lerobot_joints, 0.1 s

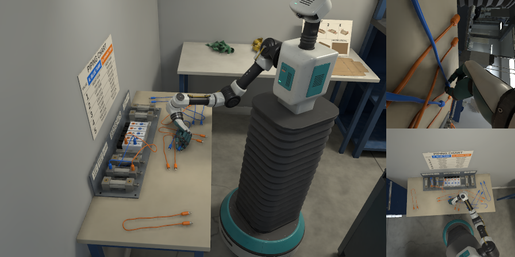R joints 24 17 79 77 -93 -142, 528 -160 873, 62 51 -60, -63 77 0, 1, tips 15 35 124, 16 58 125, 6 44 70, -10 40 62, -21 40 56. Torso joints 399. Base. Camera 985 859 1864, -36 -70 -61, -89 45 2
{"j1.pos": 24.4, "j2.pos": 16.7, "j3.pos": 79.4, "j4.pos": 76.8, "j5.pos": -92.9, "j6.pos": -141.8, "grip.pos": 1, "thumb_x.pos": 15.3, "thumb_y.pos": 35.3, "thumb_z.pos": 123.7, "index_x.pos": 15.9, "index_y.pos": 57.5, "index_z.pos": 125.0, "middle_x.pos": 5.9, "middle_y.pos": 44.2, "middle_z.pos": 70.5, "ring_x.pos": -9.7, "ring_y.pos": 40.3, "ring_z.pos": 61.5, "little_x.pos": -20.7, "little_y.pos": 40.1, "little_z.pos": 55.8, "t1.pos": 399.3, "forward.pos": 0.0, "left.pos": 0.0, "turn_left.pos": 0.0}

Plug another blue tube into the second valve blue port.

{"j1.pos": 24.4, "j2.pos": 16.7, "j3.pos": 79.4, "j4.pos": 76.8, "j5.pos": -92.9, "j6.pos": -141.8, "grip.pos": 0, "thumb_x.pos": 18.1, "thumb_y.pos": 59.9, "thumb_z.pos": 113.2, "index_x.pos": 20.8, "index_y.pos": 33.7, "index_z.pos": 114.1, "middle_x.pos": 5.9, "middle_y.pos": 44.2, "middle_z.pos": 67.5, "ring_x.pos": -9.7, "ring_y.pos": 40.2, "ring_z.pos": 58.6, "little_x.pos": -20.5, "little_y.pos": 40.1, "little_z.pos": 54.5, "t1.pos": 399.3, "forward.pos": -0.1, "left.pos": 0.1, "turn_left.pos": 0.0}
